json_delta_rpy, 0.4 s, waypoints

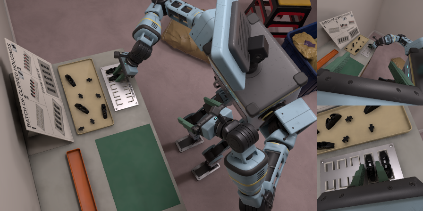R 462 -370 28, 53 -8 -84, -17 -99 -1, 31. L 414 78 458, 15 -83 -54, -98 -19 2, 110. Base. Camera 891 389 1515, -32 -32 -89, -86 49 13

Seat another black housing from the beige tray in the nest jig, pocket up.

{"right": {"position": {"x": 30.0, "y": -13.6, "z": 39.3}, "rotation": {"roll": 0.0, "pitch": -0.1, "yaw": -10.5}}, "left": {"position": {"x": 0.1, "y": 0.1, "z": 0.1}}, "base": {"forward": -0.2, "left": 0.0, "turn_left": 0.0}}
